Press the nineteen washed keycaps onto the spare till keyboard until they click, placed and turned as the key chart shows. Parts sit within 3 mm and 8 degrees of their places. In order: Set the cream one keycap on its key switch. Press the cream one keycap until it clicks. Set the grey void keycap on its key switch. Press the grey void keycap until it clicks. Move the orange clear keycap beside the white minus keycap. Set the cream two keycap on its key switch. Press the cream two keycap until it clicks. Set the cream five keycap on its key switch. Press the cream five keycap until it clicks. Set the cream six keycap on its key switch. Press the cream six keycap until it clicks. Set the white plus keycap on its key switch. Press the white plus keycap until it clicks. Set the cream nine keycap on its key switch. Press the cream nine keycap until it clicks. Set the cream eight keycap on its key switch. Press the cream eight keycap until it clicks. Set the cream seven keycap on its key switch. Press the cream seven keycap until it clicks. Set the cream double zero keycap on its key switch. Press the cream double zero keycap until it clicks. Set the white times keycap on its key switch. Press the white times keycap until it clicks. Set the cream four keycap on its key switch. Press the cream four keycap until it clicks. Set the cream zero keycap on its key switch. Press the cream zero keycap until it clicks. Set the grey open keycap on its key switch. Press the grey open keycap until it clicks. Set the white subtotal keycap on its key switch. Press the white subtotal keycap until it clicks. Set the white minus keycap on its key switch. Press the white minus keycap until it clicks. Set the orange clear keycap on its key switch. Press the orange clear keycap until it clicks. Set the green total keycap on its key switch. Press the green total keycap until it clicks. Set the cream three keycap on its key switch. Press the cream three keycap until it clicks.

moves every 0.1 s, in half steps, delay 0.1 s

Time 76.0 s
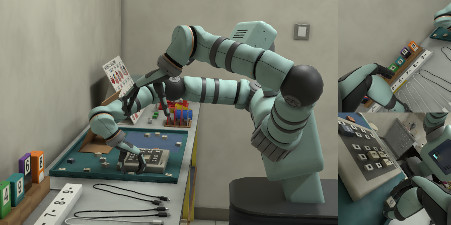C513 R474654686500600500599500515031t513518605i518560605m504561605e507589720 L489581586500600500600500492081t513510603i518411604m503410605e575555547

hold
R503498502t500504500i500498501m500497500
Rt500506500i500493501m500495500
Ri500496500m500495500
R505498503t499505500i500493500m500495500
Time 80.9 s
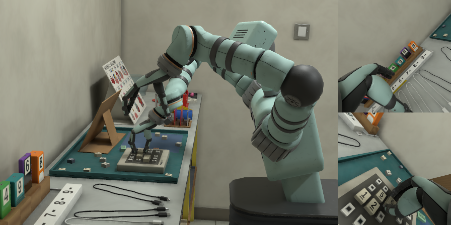C513 R480646720500600500400500505016t513525604i518553606m504554604e535559772 L489581586500600500600500492081t513510603i518411604m503410605e574555547

R502504501
Rt501510497
hold
hold
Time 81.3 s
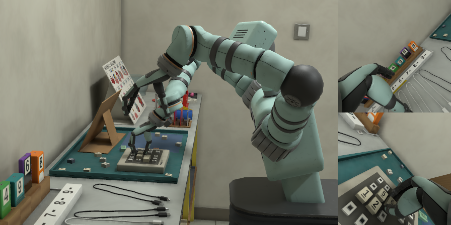C513 R480647720500600500400500505016t513525604i518553606m504553604e535560771 L489581586500600500600500492081t513510603i518411604m503410605e574555547

R502498501499502502500t500505499i500496499m500499500
Rt501500500i500500501m500499500
R503496499501500503500t500499500i500501500m500501500
Rt500498500i500501500m500502500
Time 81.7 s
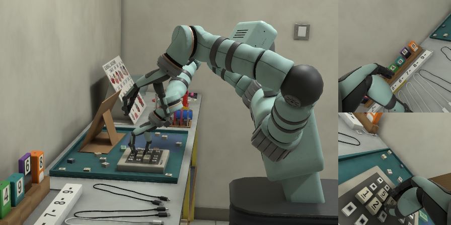C513 R480647720499600500400499506018t513524605i518554606m504554605e535561772 L489581586500600500600500492081t513510603i518411604m503410605e574555547

Rt500498500i500502499m500503500
R503494502499500502500t500497500i500503500m500503500
R503484502498500506500t500497500i500504500
R499476502501500510500i500504500m500502500
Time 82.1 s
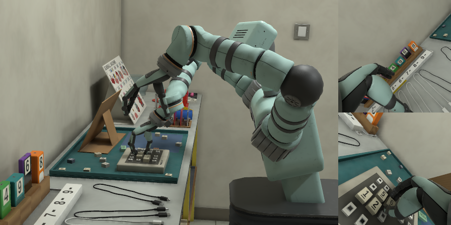C513 R480646720497600500400497506023t513521605i518557606m504557605e535561772 L489581586500600500600500492081t513510603i518411604m503410605e574555547

R488480504501500510500
R476490504501500510500i500501499
R481498504m500501500
R491506504501500503500
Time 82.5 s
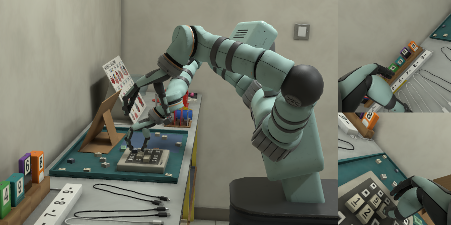C513 R476644720490600501401490506027t513520605i518559605m504558605e536560772 L489581586500600500600500492081t513510603i518411604m503410605e574555547

R499514502
R502518501
R502520504
hold
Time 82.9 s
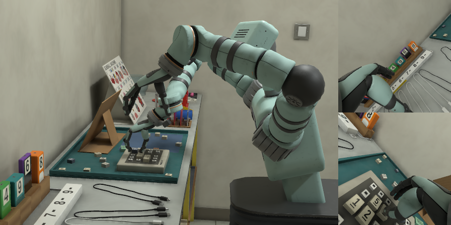C513 R476645720490599501401490505025t512521604i518559605m504559605e534561772 L490581586500600500600500492081t513510603i518411604m503410605e574555547

R498516503t501497501
hold
R500512504t501492501i499504500m500504500
R500496504t502491501m500505500
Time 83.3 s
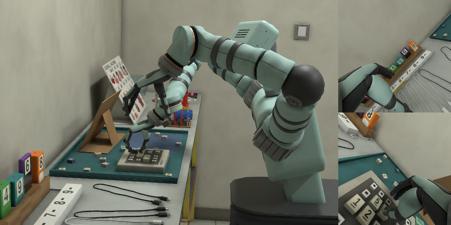C513 R476645720490600500401490505025t512521604i518559605m504559605e534562772 L490581586500600500600500492081t513510603i518411604m503410605e574555547

R501480506t502490501
R507474511501506503500t501490501
R516480520499518502500t500499500
R532490544498540499500t499502500
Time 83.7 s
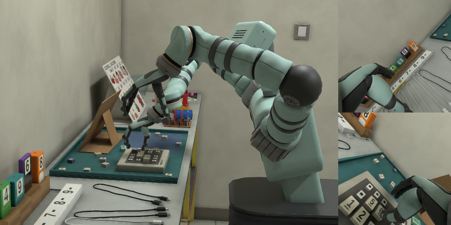C513 R476642722490599501401490509040t514511605i517563605m504564605e536560773 L489581586500600500600500492081t513510603i518411604m503410605e574555547

R545494568499564497500t499504500
R554498586500580496500
R560498597499588494500e521488511
R563498599498590496500
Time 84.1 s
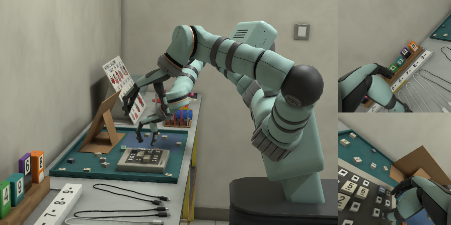C513 R486642737493600504417492556036t513515605i517563605m504564605e541559776 L489581586500600500600500492081t513510603i518411604m503410605e574555547

R563498599498592496500e526508526
R564498602498592496500e533522535
R564498602498592496500e539530539
R562500600497592498500e545532540
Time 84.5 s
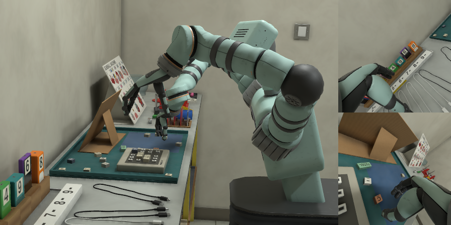C513 R499641759498600503471496596036t513515605i517563605m504564605e549560782 L489581586500600500600500492081t513510603i518411604m503410605e574555546

R561500598497590498500e550538541
R557498586497578498500e548530533
R546502569498564499500e537526523
R529520544500540500500e513524513
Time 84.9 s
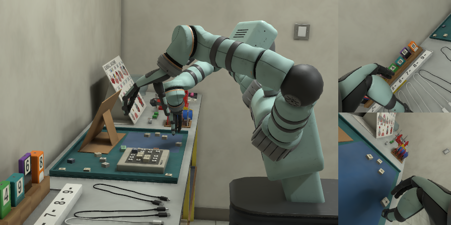C513 R511642778500600500531500595036t513515605i517563605m504564605e561568791 L489581586500600500600500492081t513510603i518411604m503410605e574555547

R513540520500518500500e492518505
R504538505e482510498
R503526499e482512498
R503512499500500500500e489504498
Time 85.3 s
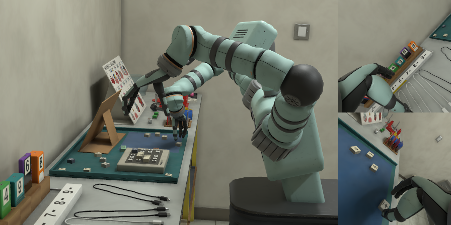C513 R514649782500600500544500590036t513515605i517563605m504564605e562572793 L489581586500600500600500492081t513510603i518411604m503410605e574555547

Re492500497
hold
hold
R501508498t500503500i500498500m500498500
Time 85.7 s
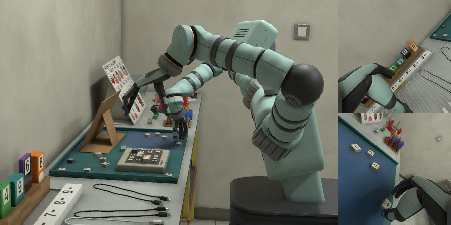C513 R514650783500600500544500590036t513515605i517563605m504564605e561572793 L489581586500600500600500492081t513510603i518411604m503410605e574555546

R501518498t500509500i500492500m500492500
R502516501t500511500i500489500m500489500
R502510501t500504499i500498500m500499500
Rt500501500i501500500m500499500
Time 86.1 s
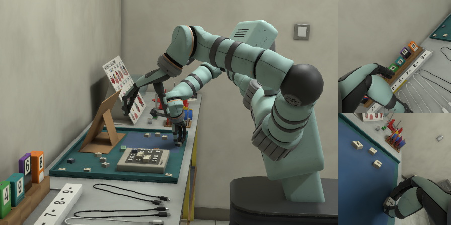C513 R514654782500600500544500590020t513523605i517555605m504556605e559573793 L489581586500600500600500492081t513510603i518411604m503410605e574555546

Ri501500500m500496500
Rt500503500i500496500m500497500
Rt501508498i500494499m500497499
Rt500501500i500497500m500499500
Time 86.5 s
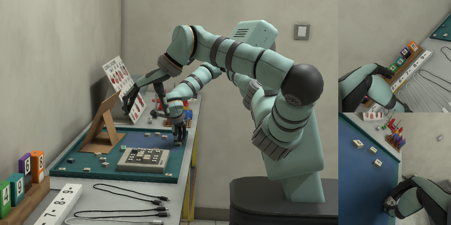C513 R514654782500600500544500590019t513523605i518555605m504555605e559573793 L489581586500600500600500492081t513510603i518411604m503410605e574555546

Rt500503499i500499499
Rt500507498i499496499m500497499
R503482499t501512497i499494498m500496498
R503462499t501511497
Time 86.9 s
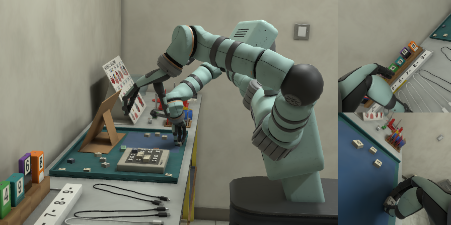C513 R514654782500600500544500590018t513524604i518555605m504554605e559573793 L489581586500600500600500492081t513510603i518411604m503410605e574555546

R501442498500504500500m500496499
R498434492500512500500
R491454477500534500500
R483480463501556498500
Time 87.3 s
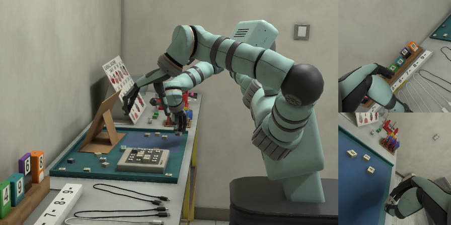C513 R513642781499600499551501586017t513525604i517554605m503554605e562571793 L490581586500600500600500492081t513510603i518411604m503410605e574555546

R473494450501578498500
R469498440500592500500
R469498436500598500500
R472498435499600502500
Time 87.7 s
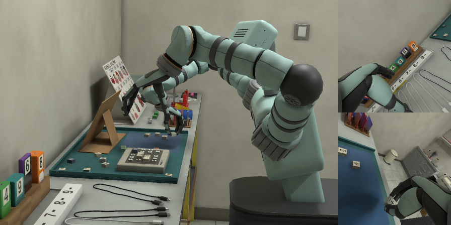C513 R507641770500600500591500541017t513525604i517554605m503554605e549571788 L489581586500600500600500492081t513510603i518411604m503410605e574555546

R472498435499600502500
R471498437499598502500e479532496
R469498436499600502500
R469498436497600501500
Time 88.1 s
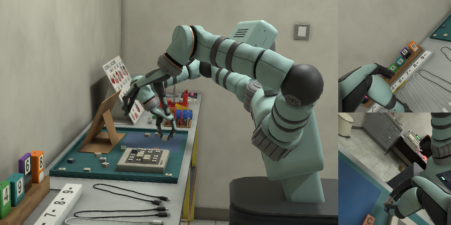C513 R500641755500600501595500468017t513525604i517554605m503554605e542578786 L489581586500600500600500492081t513510603i518411604m503410605e574555547

R470498439497600501500t500509497
R470498439499600502500
R471498437499600502500
R472498440498596503500e520502513
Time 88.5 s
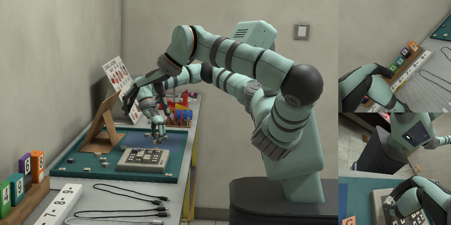C513 R492642739501600501539500408017t513525604i517554605m503554605e545584789 L489581586500600500600500492081t513510603i518411604m503410605e575555547

R477498450498578503500
R483500463498558503500
R491506480499532502500
R499508494501512503500
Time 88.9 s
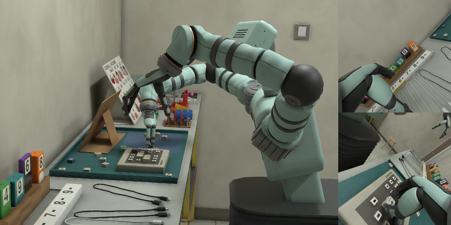C513 R488643731501600500495500400017t513525604i517554605m503554605e547584791 L489581586500600500600500492081t513510603i518411604m503410605e574555547

hold
R502500501499500502500
hold
hold
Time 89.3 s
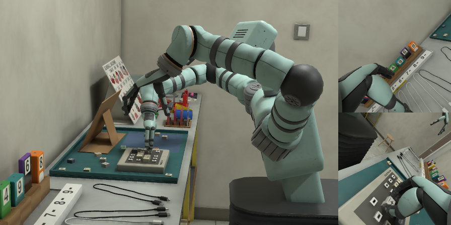C513 R488644731500600500494500400017t513525604i517554605m503554605e548584791 L489581586500600500600500492081t513510603i518411604m503410605e574555547

R502504501500500504500
R502512501497500508500
R503512502498498506500
R503510499
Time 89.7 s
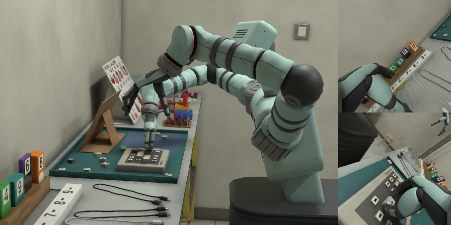C513 R488646731497600499494499400017t513525604i517554605m503554605e548585791 L489581586500600500600500492081t513510603i518411604m503410605e574555547

hold
R502500501
hold
hold
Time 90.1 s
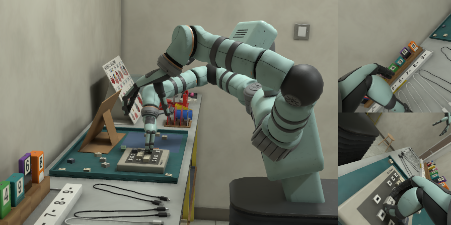C513 R488647731497600499495499400017t513525604i517554605m503554605e548585791 L489581586500600500600500492081t513510603i518411604m503410605e574555547

Rt500507499i500496499
R502496501497500501500t500502500i500499500m500499500
Rt500499500i500501500m500501500
R502498501497500501500i500501500m500502500
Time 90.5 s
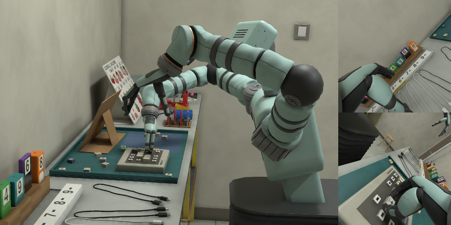C513 R488647731497600498495498400018t513524604i517555605m503554605e548586792 L489581586500600500600500492081t513510603i518411604m503410605e574555547

R503496499t500498500i500502500m500502500
R503494499t500498500i500503500m500503500
R502484501496500500500t500497500
R501476498490500501500m500503500
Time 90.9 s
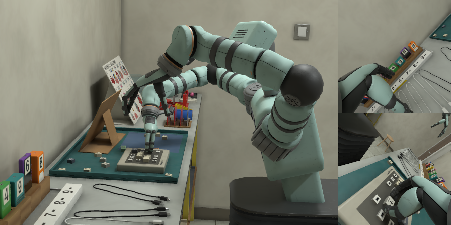C513 R488645731496600496495495400024t513522604i517558605m503558605e549585792 L489581586500600500600500492081t513510603i518411604m503410605e574555547

R501482484490500501500t500498500i500501500
R501492472490500501500i500501500
R500500477
R500506488t500499500
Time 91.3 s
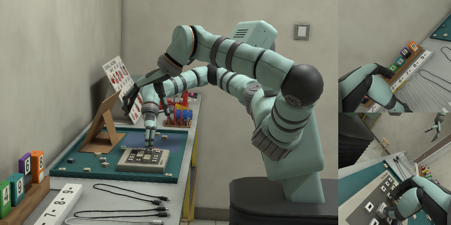C513 R488644727496599489495489401027t512520604i517559605m503559606e549586792 L489581586500600500600500492081t513510603i518411604m503410605e574555547

R502512497
R503518499
R502518501
R502516501t501498501
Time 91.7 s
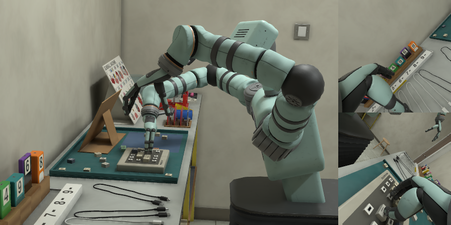C513 R488645726496599490495489401026t512521603i517559605m503559606e548587791 L490581586500600500600500492081t513510603i518411604m503410605e574555547

hold
Rt502497502
R500512500t502492502i500504500m500504500
R500496500t502491502
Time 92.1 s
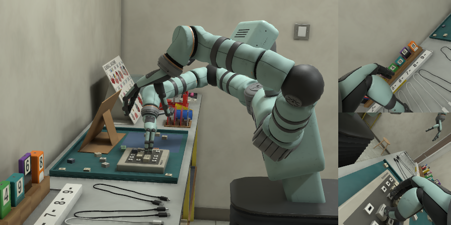C513 R488645726496599490495490401026t512521604i517559605m503560606e548587791 L490581586500600500600500492081t513510603i518411604m503410605e574555547

R502480501t502489502
R503476511t501490501
R504482524499502502500t500499500
R500490552502506504500t499503499
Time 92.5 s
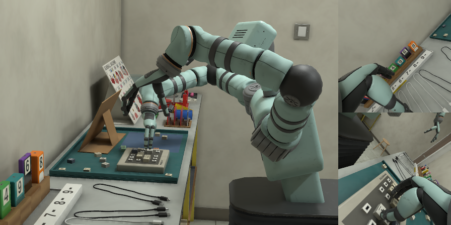C513 R487642728496599489495489401040t514511605i517563605m503563606e549586792 L489581586500600500600500492081t513510603i518411604m503410605e574555547

R498494582504510505500
R496496604504512505500
R495498613504512505500
R494498614506512506500
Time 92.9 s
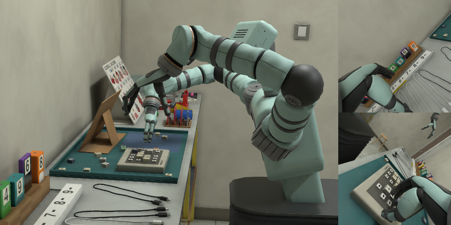C513 R486641747492599492487491401036t513515605i517563605m503563606e557584795 L489581586500600500600500492081t513510603i518411604m503410605e574555547

R496498616507514507500
R496498616507514507500
R494498614507514507500
R494498614507514504500e498498499
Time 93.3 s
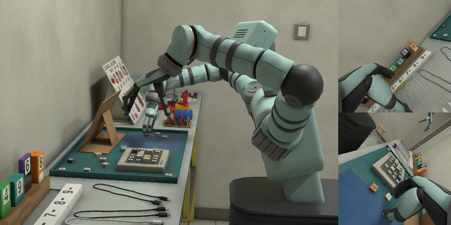C513 R485641773486599497478494403036t513515605i517563605m503563606e564584797 L489581586500600500600500492081t513510603i518411604m503410605e574555547

R494498614507514504500
R494498614508514505500
R495498613508514505500
R495498598507512504500
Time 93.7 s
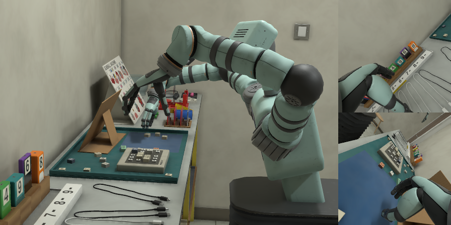C513 R483641798483598503468497405036t513515605i517563605m503563606e563584797 L489581586500600500600500492081t513510603i518411604m503410605e574555546

R495504579507510504500
R498522548
R500538519
R501538503503502499500
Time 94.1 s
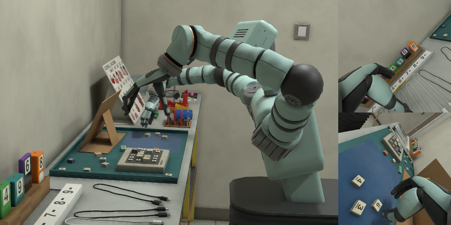C513 R482645813481598507463499407036t513515605i517563605m503563606e558588796 L489581587500600500600500492081t513510603i518411604m503410605e574555547

R501528498
R503514499
hold
hold
